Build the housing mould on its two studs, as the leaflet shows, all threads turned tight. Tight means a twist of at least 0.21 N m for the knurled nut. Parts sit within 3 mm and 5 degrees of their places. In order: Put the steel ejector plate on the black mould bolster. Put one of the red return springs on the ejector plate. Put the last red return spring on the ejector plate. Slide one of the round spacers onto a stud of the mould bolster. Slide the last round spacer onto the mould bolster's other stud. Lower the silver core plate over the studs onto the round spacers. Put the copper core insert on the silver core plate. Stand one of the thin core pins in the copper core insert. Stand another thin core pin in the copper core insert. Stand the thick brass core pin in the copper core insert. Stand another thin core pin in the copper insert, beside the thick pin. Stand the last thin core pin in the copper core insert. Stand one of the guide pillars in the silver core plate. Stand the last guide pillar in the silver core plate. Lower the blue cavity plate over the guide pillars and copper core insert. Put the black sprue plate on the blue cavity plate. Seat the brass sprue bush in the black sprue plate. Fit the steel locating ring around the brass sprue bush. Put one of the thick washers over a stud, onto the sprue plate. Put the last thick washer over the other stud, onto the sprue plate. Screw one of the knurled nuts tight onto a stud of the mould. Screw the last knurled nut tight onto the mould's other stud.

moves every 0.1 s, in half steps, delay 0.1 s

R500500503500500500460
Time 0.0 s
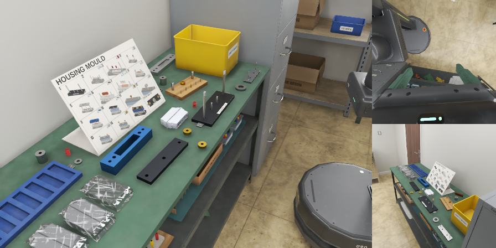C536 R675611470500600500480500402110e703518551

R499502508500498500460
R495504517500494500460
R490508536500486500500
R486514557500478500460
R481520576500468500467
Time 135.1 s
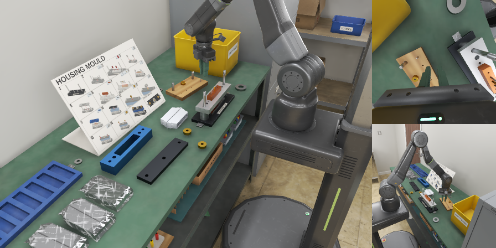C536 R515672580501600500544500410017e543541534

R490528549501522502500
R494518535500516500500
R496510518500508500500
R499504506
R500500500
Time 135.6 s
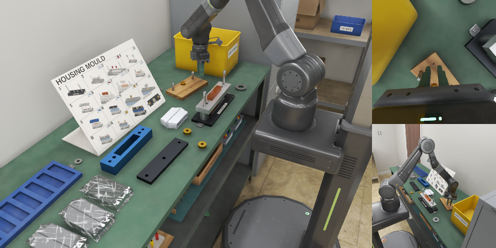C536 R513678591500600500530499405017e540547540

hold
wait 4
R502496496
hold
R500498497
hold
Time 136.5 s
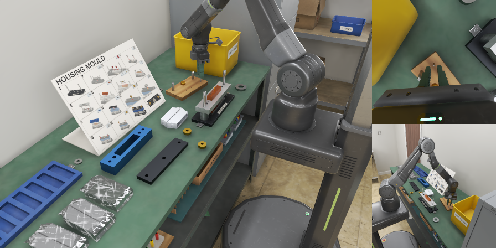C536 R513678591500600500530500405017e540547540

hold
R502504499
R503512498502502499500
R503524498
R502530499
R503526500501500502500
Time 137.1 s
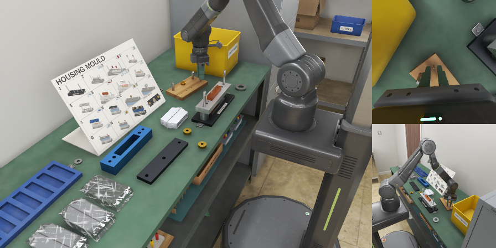C536 R513683591501600500529500404017e538549542

R502518499
R500508497
hold
hold
R502498499500500500484
hold
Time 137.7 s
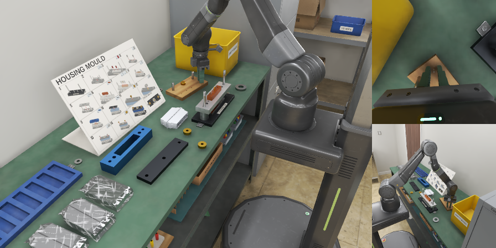C536 R513686591500600501529501404017e537551543

hold
hold
hold
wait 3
R502494499
R502486499
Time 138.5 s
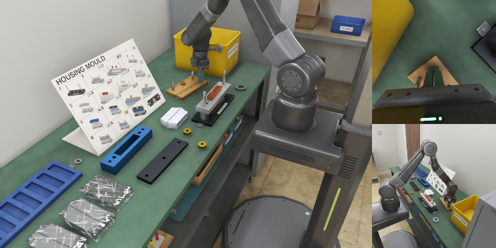C536 R513686591500600501529500404003e537551543

R503476495
R506466488500498500500
R510458477500492500500
R515454458500480500500
R521454443500472500500
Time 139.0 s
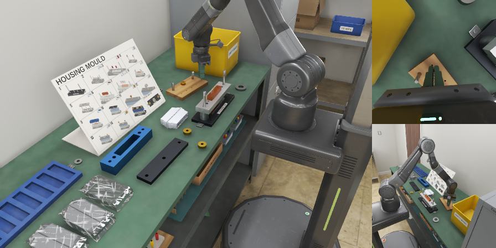C536 R514677587500600501534501406003e542543536

R522456437500468500500
R519458437499466498500
R516462436499464498500
R516468436500464500500
R516472436500466500500
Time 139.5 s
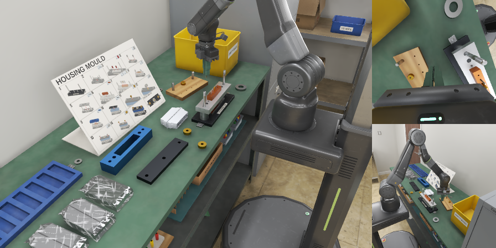C536 R520666570500600501562500421003e550532522

R519476434500466500500
R521484430498464501500
R524490430497466500500
R526496436499472498500
R524502446500480500500
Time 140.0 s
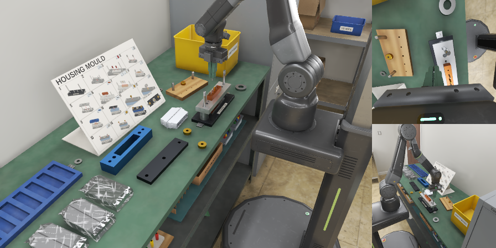C536 R525662552500600500584500445003e558526510

R519504462500488500500
R514502479500494500500
R507502492
hold
hold
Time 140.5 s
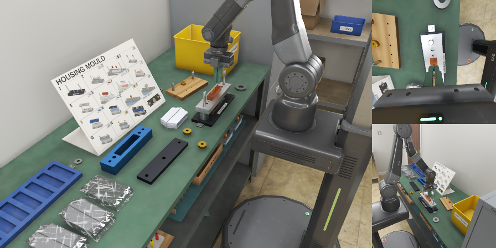C536 R529663545500600501588500453003e559525508

hold
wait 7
R500502500
R502506499500498500500
R502508499
R502510499
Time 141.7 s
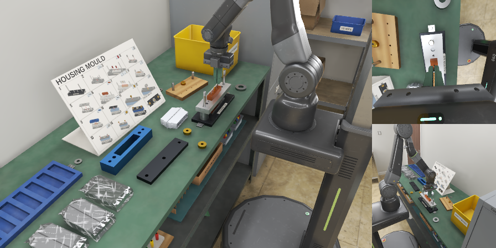C536 R529664545500600501588500453003e558525508

R502510499
R502508499
R500508500
R500508500
R500510500
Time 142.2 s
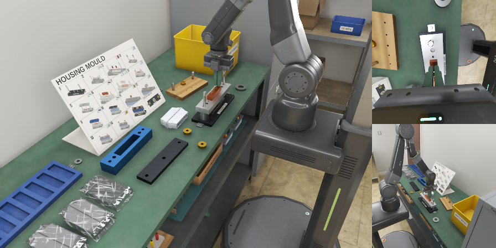C536 R529666545500600501588500453003e555527510

R502510499
R502506499
hold
hold
hold
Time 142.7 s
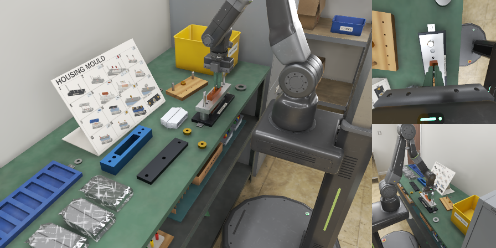C536 R529668545500600501588500453003e554527511

R502502499498500501514
hold
hold
hold
R500492500
R500482500
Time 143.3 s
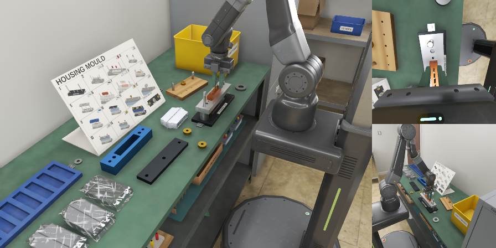C536 R529668545500600500588500453017e555527511

R499468506500500500508
R495456517
R485458540500508500500
R470472569500520500500
R459492588499532498500
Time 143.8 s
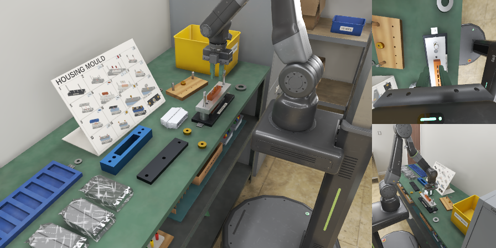C536 R526659552500600500586500449025e559525511

R453506593499542498500
R450518592502548499500
R452528591503552500500
R453536590501552502500
R457540587500550500500
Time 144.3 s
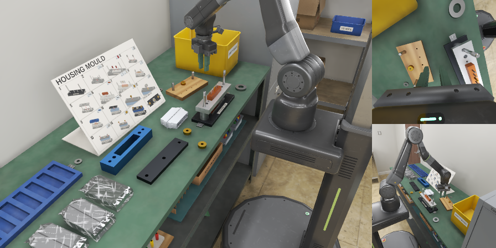C536 R513663577500600500557499418025e546537528

R460540582500542500500
R467536571503530500500
R478528556503518500500
R487518535501508502500
R494508518
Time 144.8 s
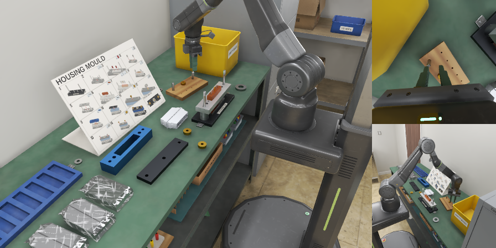C536 R504673597501600499530499405025e538549542

hold
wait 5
R500498497
hold
hold
R503506498
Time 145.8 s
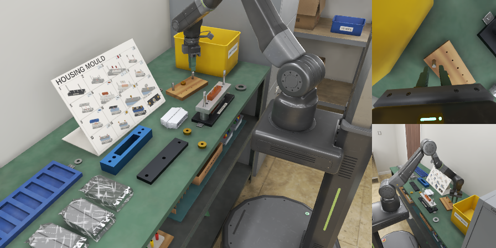C536 R503674598500600500530500405025e537550542

R505518496
R503530498
R502534499
R502528499
R500518497
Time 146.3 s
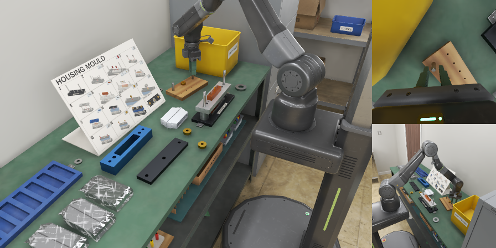C536 R504681598500600500530500405025e535554545

R500508497
R500502497502502499500
R502498499
R502498499500500500476
hold
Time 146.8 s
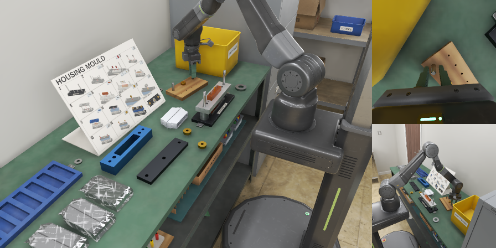C536 R504682598500600500529500404025e534554545

hold
hold
hold
hold
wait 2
R500496497
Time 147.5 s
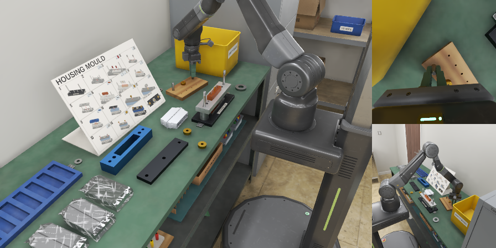C536 R504682598500600500529500404011e534554545

R500486497
R502476496
R506468488
R510460477500498500500
R517454451500488500500
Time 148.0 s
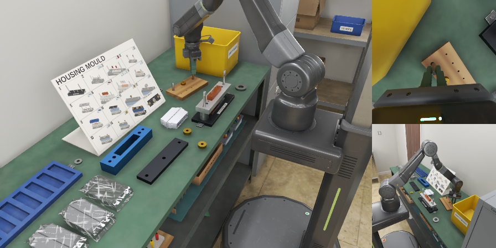C536 R505676596500600500530500405011e537550541

R525454427500478500500
R527458421500470500500
R526464423500466500500
R526468426499464498500
R527472431499462498500
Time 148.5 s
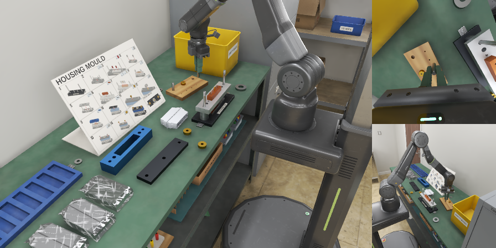C536 R511665576500600500555500417011e546536526

R531476433498462501500
R538480432498464501500
R549486436500464500500
R557494443500464500500
R564504455500468500500
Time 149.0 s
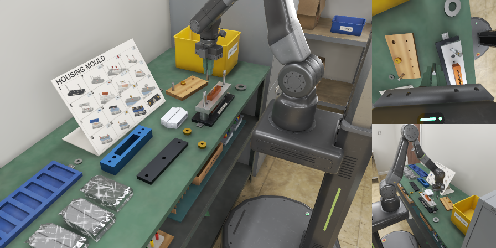C536 R523661559500600500581500441011e556528515

R564510468499474498500
R548510483499484498500
R529510492500492500500
R516506498
hold
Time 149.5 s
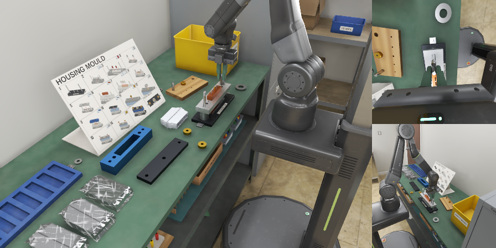C536 R534664554500600500588500453011e560526514

hold
hold
hold
hold
R500500500
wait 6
R502502499502500499500
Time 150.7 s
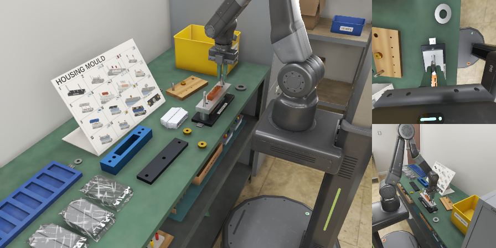C536 R534664555500600500588500453011e559526514

R502506499503500498500
R500508500504500499500
R500508500
R502508499
R502508499
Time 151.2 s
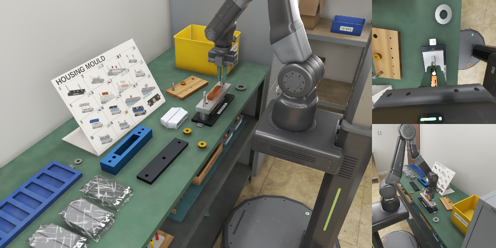C536 R534666555501600502588500453011e557527515

R502508499
hold
hold
hold
R501504502
R501508502
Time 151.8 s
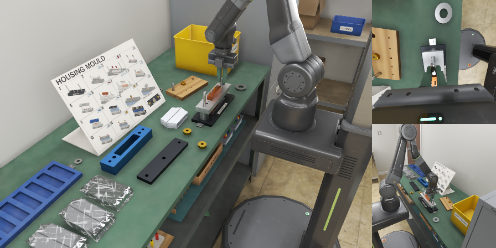C536 R534667554501600502588500453011e556528516

R501510502
R503510500
hold
hold
hold
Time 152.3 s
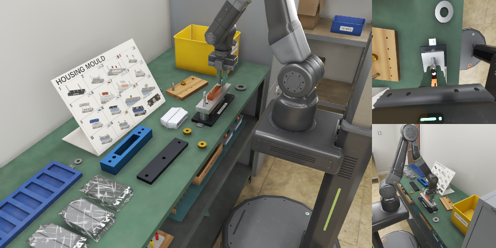C536 R534670554501600502588500453011e555529517

R501500502502500499513
hold
hold
hold
hold
hold
